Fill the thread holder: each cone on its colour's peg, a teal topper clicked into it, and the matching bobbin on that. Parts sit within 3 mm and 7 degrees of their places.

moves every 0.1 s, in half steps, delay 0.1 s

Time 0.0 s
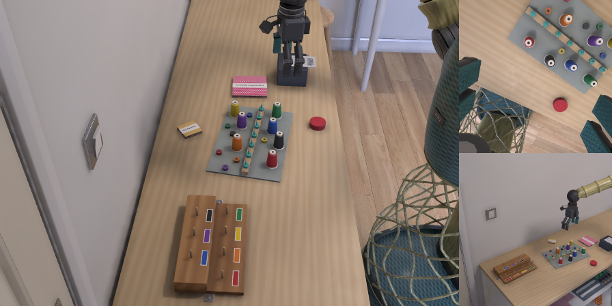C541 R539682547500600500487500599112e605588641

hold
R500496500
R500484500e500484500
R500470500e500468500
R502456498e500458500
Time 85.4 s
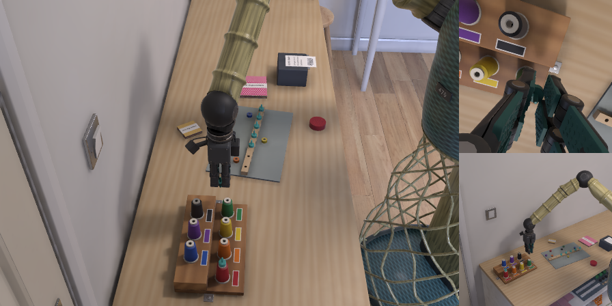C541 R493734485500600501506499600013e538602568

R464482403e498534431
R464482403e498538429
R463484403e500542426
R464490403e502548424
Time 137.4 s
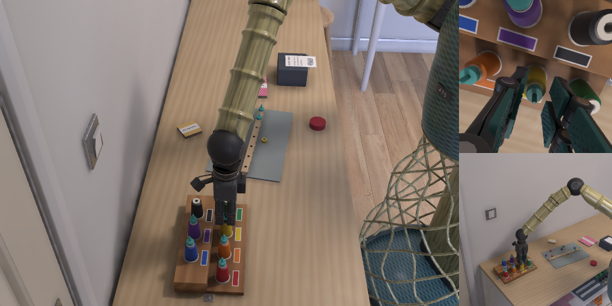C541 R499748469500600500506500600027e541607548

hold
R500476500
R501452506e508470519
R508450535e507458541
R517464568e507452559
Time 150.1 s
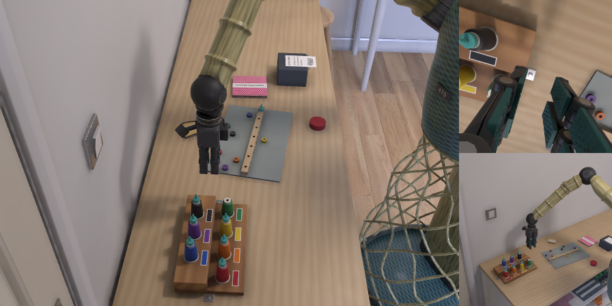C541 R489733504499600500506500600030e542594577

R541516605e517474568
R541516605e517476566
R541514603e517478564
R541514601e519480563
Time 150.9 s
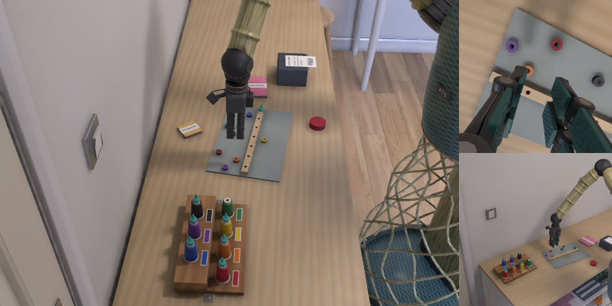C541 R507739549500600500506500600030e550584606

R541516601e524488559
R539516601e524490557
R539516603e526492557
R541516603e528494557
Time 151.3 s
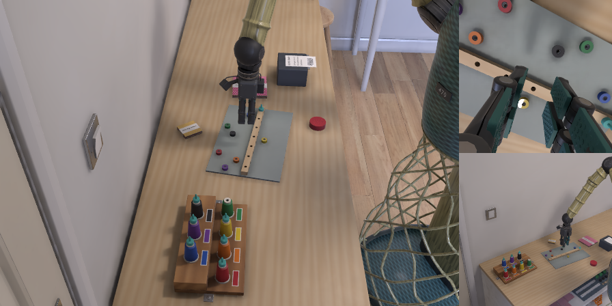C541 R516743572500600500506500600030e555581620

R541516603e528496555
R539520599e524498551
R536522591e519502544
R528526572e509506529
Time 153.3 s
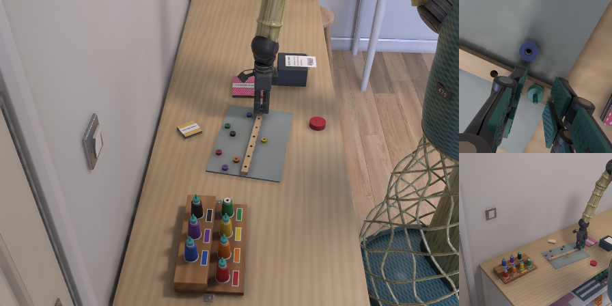C541 R529759605500600501506499600030e556587630

hold
hold
hold
hold
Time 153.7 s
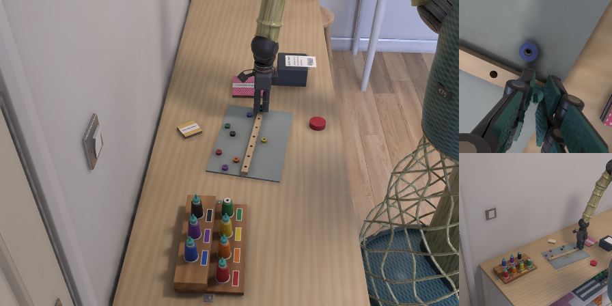C541 R529760605500600500506500600013e556587630

hold
hold
hold
R502498498
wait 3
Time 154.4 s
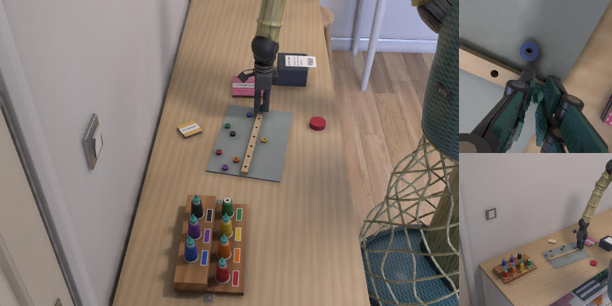C541 R529759605500600500506500600013e556586630

R502476498e523488529
R500452496e541474545
R496436477
R491436453
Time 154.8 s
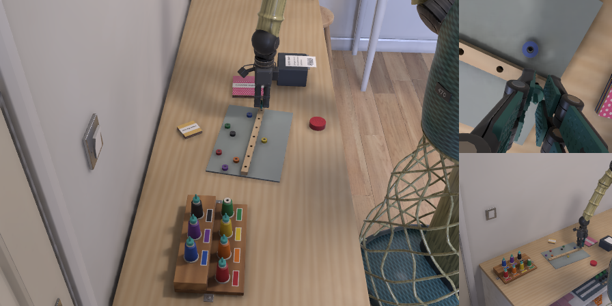C541 R529751604500600500506500600013e562582636

R482454426500500500500
R478474407e485492454
R475486401e472500443
R475490399e471504436
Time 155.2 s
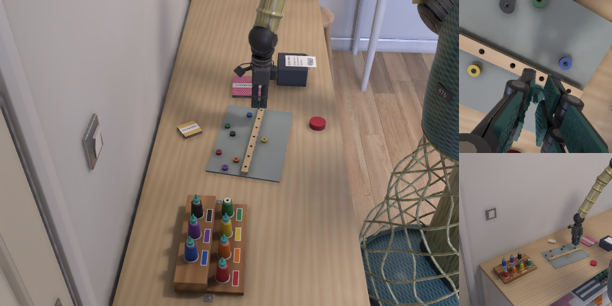C541 R525744588500600501506499600013e562578630

R477492397e471506434
R477494397e473508435
R475494399e473510437
R475494399e475512437
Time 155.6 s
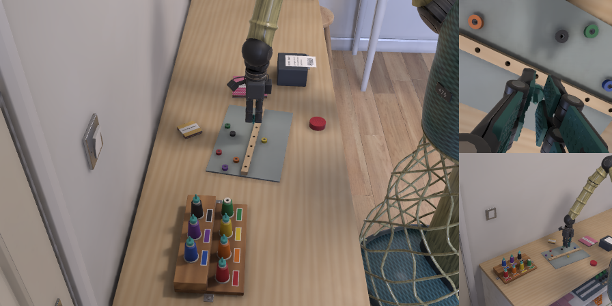C541 R519743563500600501506499600013e554580611

R475494399e477512437
R477494399e479514437
R477494399e481516437
R475492399e483516438
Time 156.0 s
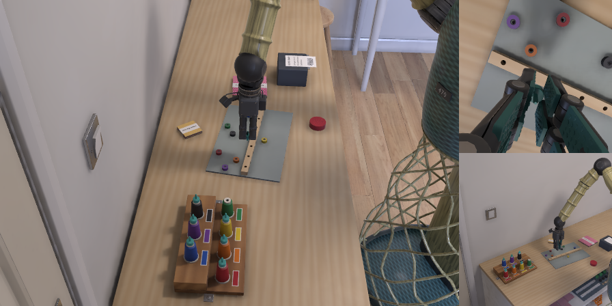C541 R514742541500600501506499600013e550582597

R475492399e483518438
R477494399e483520438
R477494399e485522438
R477494399e487524438
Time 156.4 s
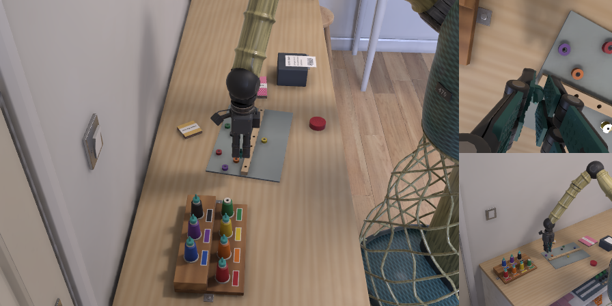C541 R509740522500600501506499600013e547586587

R475494399e489526436
R475498401e489530436
R477500403e489530436
R480504409e489532440
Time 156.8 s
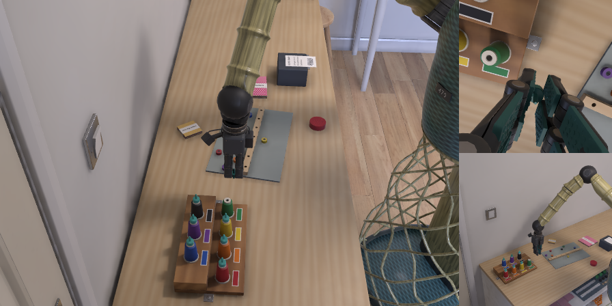C541 R503740498500600501506499600013e543593569

R484510428500500502500e491530451
R487516450
R492510477
R499502494
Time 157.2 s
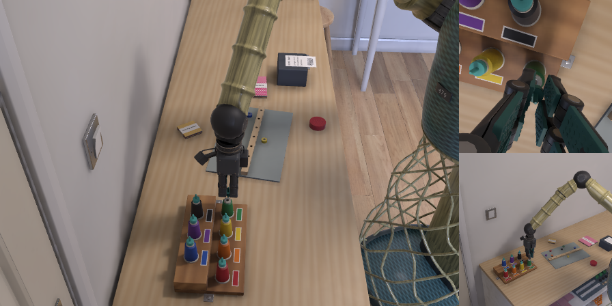C541 R500742486500600501506499600013e542598561

hold
hold
R498506502
R498512504500500498500
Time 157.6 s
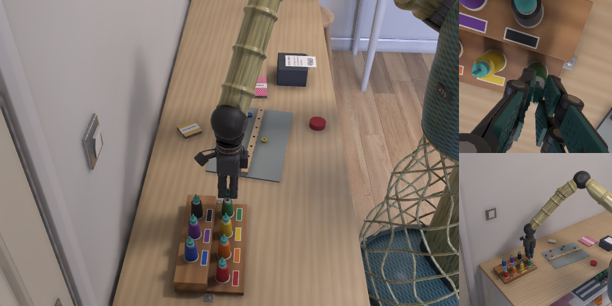C541 R500743486499600501506499600013e542599561

R500516504
R500518502
R500520498
R500524498
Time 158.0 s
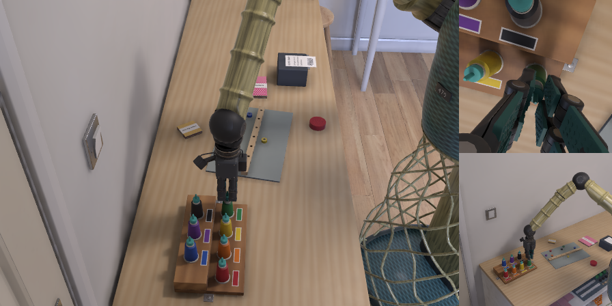C541 R500747487500600501506499600013e540602560

R500526500
R500528502
R500530500
R500528500
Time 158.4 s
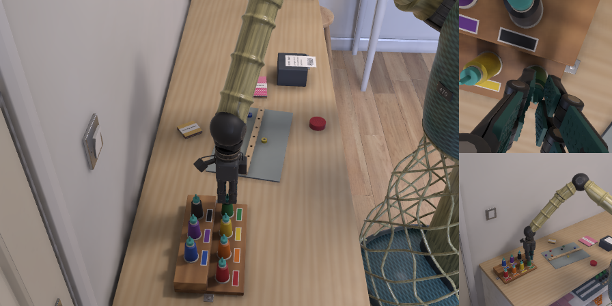C541 R500748487500600500506500600012e540602559

R500518500
R500506502
R500498500e499498508
R500490500
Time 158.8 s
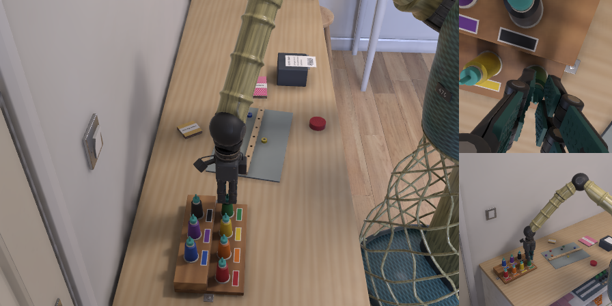C541 R500748486500600500506500600012e540602560

hold
R502494500
hold
hold
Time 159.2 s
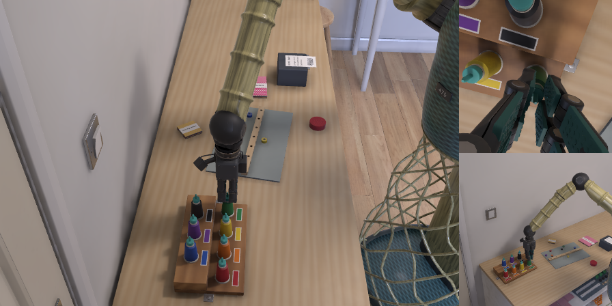C541 R500746487500600500506500600012e540602560

R500504500
R500508500500500500514
hold
hold
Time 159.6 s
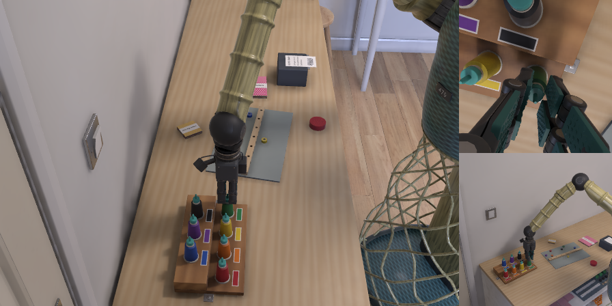C541 R500748487500600501506499600026e540602560

hold
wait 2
R502478500
R501456506
R496454534
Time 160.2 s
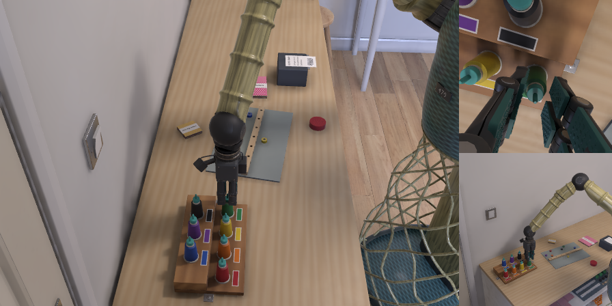C541 R500745487500600501506499600027e541599561

R495472566500500500503e503474561
R490494589e498484574
R487512601e496492572
R489518599e496496568
